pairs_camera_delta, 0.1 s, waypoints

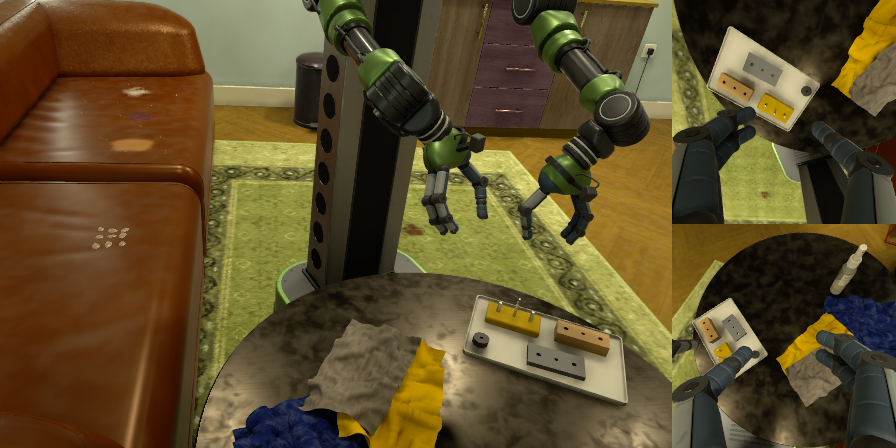R 215 -11 919, 28 96 7, -78 27 -56, 70, tips 0 -44 145, 12 43 146, -12 43 146. L 399 17 1028, -8 89 46, -99 -3 -11, 62, tips 0 40 145, 12 -39 146, -12 -39 146. Base. Camera 1284, 9 -84 -53

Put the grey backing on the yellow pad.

R: position x=-1 y=+0 z=+1 grip=+1 thumb thumb_x=+0 thumb_y=+0 thumb_z=+0 index index_x=+0 index_y=+0 index_z=+0 middle middle_x=+0 middle_y=+0 middle_z=+0 | L: position x=+15 y=+10 z=-7 rotation rx=+2.1 ry=-12.4 rz=-7.4 grip=+1 thumb thumb_x=+0 thumb_y=+0 thumb_z=+0 index index_x=+0 index_y=+0 index_z=+0 middle middle_x=+0 middle_y=+0 middle_z=+0 | base forward=+0 left=+0 turn_left=+0.0
